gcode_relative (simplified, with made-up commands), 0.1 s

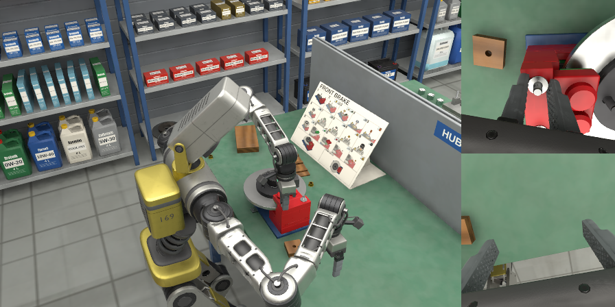R 329 -362 132, 0 -1 -100, -1 -100 1, 100. L 332 -98 138, 0 0 -100, 26 97 0, 23. Base. Camera -223 -1075 1149, 29 76 -58, 92 -39 -5

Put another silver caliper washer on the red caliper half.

T2 G91 G1 X0.1 Y0.1 Z0.4 A0.0 B0.0 C0.0 S37.7
